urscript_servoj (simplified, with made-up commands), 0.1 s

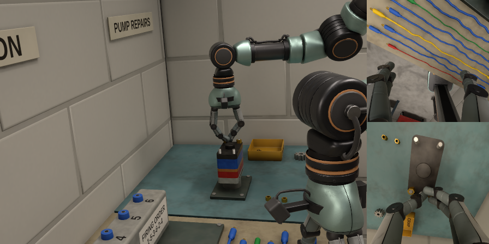R joints 15 34 73 33 -91 3, 478 -485 141, 0 0 -100, 97 -22 0, 0, tips 0 -9 145, 12 0 143, -12 7 146. L joints 24 0 77 0 -101 90, 545 237 163, 0 0 -100, 0 -100 0, 126, tips 0 75 145, 12 -74 147, -12 -74 147. Torso joints 897. Base. Camera 789 687 521, -15 -95 -26, -98 18 -8
right: servoj([0.2605, 0.5937, 1.2732, 0.5723, -1.5815, 0.0608])
right: rq_move(255)
right: set_thumb([0.000, -0.009, 0.145])
right: set_index([0.012, 0.000, 0.143])
right: set_middle([-0.012, 0.007, 0.146])
left: servoj([0.4185, -0.0011, 1.3484, -0.0024, -1.7666, 1.5708])
left: rq_move(0)
left: set_thumb([0.000, 0.075, 0.145])
left: set_index([0.012, -0.074, 0.147])
left: set_middle([-0.012, -0.074, 0.147])
set_torso([0.897])
set_base([0.000, 0.000, 0.0000])

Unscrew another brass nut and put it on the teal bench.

right: servoj([0.2701, 0.5918, 1.2598, 0.5682, -1.5814, -0.4462])
right: set_thumb([0.000, 0.007, 0.136])
right: set_index([0.012, -0.004, 0.141])
right: set_middle([-0.012, -0.005, 0.141])
left: servoj([0.4204, -0.0016, 1.3448, -0.0031, -1.7655, 1.5709])
set_base([0.000, 0.000, 0.0006])
